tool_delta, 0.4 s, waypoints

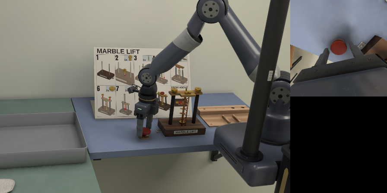R 64 771 1528, 0 100 0, 45 0 89, 68. Base. Camera 805, 3 38 92, 100 -9 0

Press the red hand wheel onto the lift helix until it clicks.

R500500504500500500460 B500500500
